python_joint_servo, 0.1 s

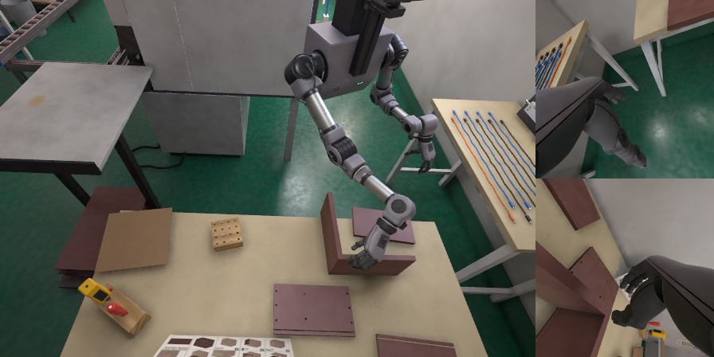R joints 49 -11 46 -55 -83 28, 661 -296 977, -30 -49 -82, 85 -52 0, 42, tips 15 18 124, 23 75 125, 5 75 125, -13 76 122, -34 76 109. L joints -20 24 125 14 -80 21, 337 354 827, -21 -3 -98, -97 -13 21, 96, tips 15 12 123, 26 -104 125, 5 -106 125, -16 -106 122, -40 -102 103. Torso joints 473. Base. Camera 848 -738 1855, -55 27 -79, 41 91 3
right.servo_j([0.863, -0.189, 0.796, -0.962, -1.457, 0.481])
right.gripper.move(0.042)
right.move_thumb(0.015, 0.018, 0.124)
right.move_index(0.023, 0.075, 0.125)
right.move_middle(0.005, 0.075, 0.125)
right.move_ring(-0.013, 0.076, 0.122)
right.move_little(-0.034, 0.076, 0.109)
left.servo_j([-0.348, 0.419, 2.190, 0.245, -1.389, 0.372])
left.gripper.move(0.096)
left.move_thumb(0.015, 0.012, 0.123)
left.move_index(0.026, -0.104, 0.125)
left.move_middle(0.005, -0.106, 0.125)
left.move_ring(-0.016, -0.106, 0.122)
left.move_little(-0.040, -0.102, 0.103)
torso.move(0.473)
base.move(0.000, 0.000, 0.000)

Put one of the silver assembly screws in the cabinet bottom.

right.servo_j([0.860, -0.185, 0.803, -0.961, -1.457, 0.476])
right.move_ring(-0.014, 0.076, 0.122)
right.move_little(-0.034, 0.077, 0.109)
left.servo_j([-0.348, 0.405, 2.191, 0.237, -1.392, 0.364])
left.move_index(0.026, -0.105, 0.124)
left.move_little(-0.040, -0.101, 0.103)
base.move(-0.014, -0.055, -0.014)
